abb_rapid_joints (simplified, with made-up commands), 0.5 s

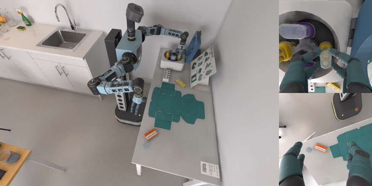R joints 99 128 -81 133 -83 106 115, 218 -471 271, 0 0 -100, 34 94 0, 112, tips 19 -66 131, 19 66 131, -19 66 131, -19 -66 131. L joints 54 62 -53 87 -106 93 19, 498 391 140, 1 0 -100, 100 -2 1, 17, tips 19 17 129, 19 -16 129, -19 -17 130, -19 19 130. Torso joints 716. Base. Camera 344 -982 1094, -14 60 -79, 98 22 -1
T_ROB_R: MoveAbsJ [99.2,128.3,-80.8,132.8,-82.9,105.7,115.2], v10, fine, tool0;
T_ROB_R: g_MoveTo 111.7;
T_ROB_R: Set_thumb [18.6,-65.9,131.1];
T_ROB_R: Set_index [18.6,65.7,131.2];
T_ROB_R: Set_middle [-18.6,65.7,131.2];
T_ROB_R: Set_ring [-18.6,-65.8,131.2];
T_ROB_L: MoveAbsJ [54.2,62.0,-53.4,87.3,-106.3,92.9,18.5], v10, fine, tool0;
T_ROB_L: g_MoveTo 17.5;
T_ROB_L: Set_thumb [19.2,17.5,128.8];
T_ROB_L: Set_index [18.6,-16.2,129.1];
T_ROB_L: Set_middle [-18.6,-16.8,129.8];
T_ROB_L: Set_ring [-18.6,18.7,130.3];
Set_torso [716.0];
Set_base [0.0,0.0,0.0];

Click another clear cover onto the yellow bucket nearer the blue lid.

T_ROB_R: MoveAbsJ [99.2,128.4,-80.7,132.9,-82.9,105.8,115.2], v10, fine, tool0;
T_ROB_R: Set_thumb [18.6,-65.8,131.2];
T_ROB_R: Set_ring [-18.6,-65.7,131.2];
T_ROB_L: MoveAbsJ [54.9,62.2,-53.1,87.9,-106.1,94.0,18.9], v20, fine, tool0;
T_ROB_L: g_MoveTo 2.6;
T_ROB_L: Set_thumb [18.1,-1.5,120.8];
T_ROB_L: Set_index [18.6,12.7,113.1];
T_ROB_L: Set_middle [-18.6,14.2,111.9];
T_ROB_L: Set_ring [-18.6,-14.3,112.3];
Set_base [0.0,-0.2,0.0];
